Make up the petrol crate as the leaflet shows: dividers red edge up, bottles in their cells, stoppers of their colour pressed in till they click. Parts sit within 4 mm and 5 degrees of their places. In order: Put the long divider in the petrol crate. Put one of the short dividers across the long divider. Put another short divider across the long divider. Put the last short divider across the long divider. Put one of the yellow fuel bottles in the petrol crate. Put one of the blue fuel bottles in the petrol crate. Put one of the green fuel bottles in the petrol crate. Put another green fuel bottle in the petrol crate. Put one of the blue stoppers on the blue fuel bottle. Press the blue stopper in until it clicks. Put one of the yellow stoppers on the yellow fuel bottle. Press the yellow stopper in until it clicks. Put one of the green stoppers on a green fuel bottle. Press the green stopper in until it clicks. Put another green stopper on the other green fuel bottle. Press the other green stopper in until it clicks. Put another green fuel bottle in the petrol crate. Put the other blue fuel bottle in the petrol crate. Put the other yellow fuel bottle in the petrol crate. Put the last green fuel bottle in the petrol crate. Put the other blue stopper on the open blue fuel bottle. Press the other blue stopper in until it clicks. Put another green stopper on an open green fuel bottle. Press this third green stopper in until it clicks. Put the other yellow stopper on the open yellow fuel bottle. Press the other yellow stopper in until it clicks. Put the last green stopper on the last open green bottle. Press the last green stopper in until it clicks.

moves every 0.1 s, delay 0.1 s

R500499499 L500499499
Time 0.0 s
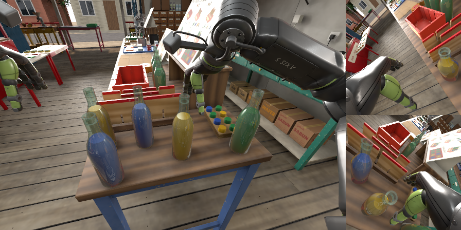C535 R513552345500600500474500597096t515488623i521606624m504606625r487607622l472604602e590534311 L410542334500600501525501403096t515512623i521394624m504394625r487393622l472396602e379534257 E485535

R500498499 L500497499
R501494499e500495500 L500494499e500495500
R501488499e500489500 L501489499e500489500
R500483499e500484500 L501484499e500484500
R500480499e500481500 L501480499e500481500
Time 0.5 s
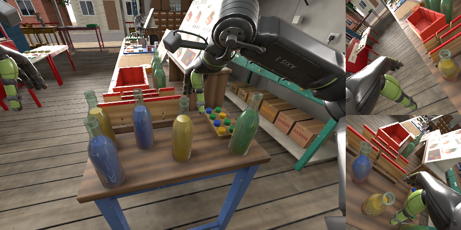C535 R513551345500600499474500597096t515488623i521606624m504606625r487607622l472604602e590534311 L410542334500600500525500403096t515512623i521394624m504394625r487393622l472396602e379534257 E485535

R500476499e499479500 L500475499e501478501
R501475499e499479500 L500474499e501478502
R501476499e499479500 L501476499e501479501
R500478499e500480500 L501478499e500480501
R500479499e500480500 L500479499e500480500
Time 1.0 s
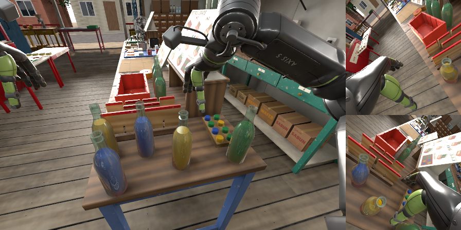C535 R513550345500600499474500597096t515488623i521606624m504606625r487607622l472604602e590533311 L411540334500600501525501403096t515512623i521394624m504394625r487393622l472396602e379533257 E485535

R500480499e500481500 L500480499e500481500
R501482499e500482500 L500481498e500482500
R501481499e500482500 L501481498e500482500
R501481499e500482500 L501481499e500482500
R500481499e500482500 L501481499e500482501
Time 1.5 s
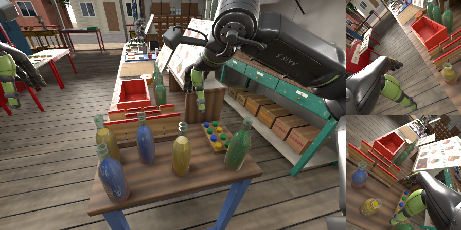C535 R513550345500600499474500597096t515488623i521606624m504606625r487607622l472604602e590533311 L411540334500600500525501403096t515512623i521394624m504394625r487393622l472396602e379533257 E485535

R500481499e500482501 L500481499e500482500
R500479498e500481501 L500479499e500481500
R501478498e500479500 L500478499e500479501
R501478499e500479500 L501478499e500479500
R501478499e500479500 L501478499e500479500
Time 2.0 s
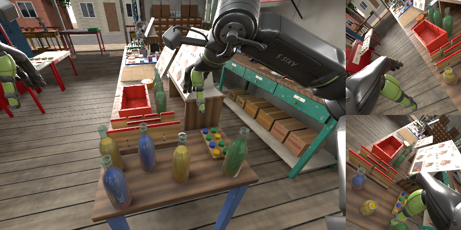C535 R513550344500600499474500597096t515488623i521606624m504606625r487607622l472604602e590533311 L411540334500600500525500403096t515512623i521394624m504394625r487393622l472396602e379534257 E485535

R500478499e499479500 L501477498e500479500
R500479499e499480500 L500479498e500480500
R500480499e500482501 L500481499e500482501
R501479499e500480501 L500479499e500480501
R501478499e500478500 L501477499e500478501
